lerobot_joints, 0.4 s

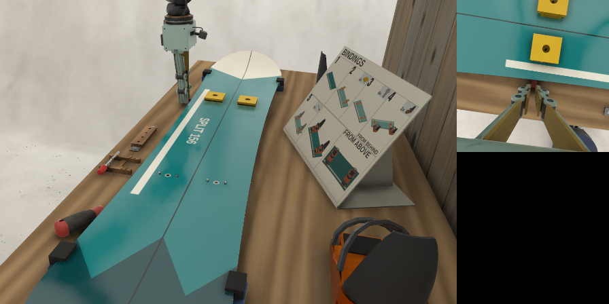R joints 54 49 82 -4 45 39, 560 -762 -5, 0 -9 -100, -100 1 0, 12. Torso joints 20. Base. Camera -760 -1088 483, 88 11 -46, 15 -99 7
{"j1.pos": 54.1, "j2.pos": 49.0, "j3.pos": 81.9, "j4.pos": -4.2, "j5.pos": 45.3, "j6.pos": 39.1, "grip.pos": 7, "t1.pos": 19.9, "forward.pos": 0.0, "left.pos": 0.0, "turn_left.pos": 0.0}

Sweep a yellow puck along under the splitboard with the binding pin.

{"j1.pos": 52.1, "j2.pos": 45.9, "j3.pos": 89.1, "j4.pos": -4.8, "j5.pos": 41.2, "j6.pos": 41.9, "grip.pos": 0, "t1.pos": 19.9, "forward.pos": 0.0, "left.pos": 0.0, "turn_left.pos": 0.0}
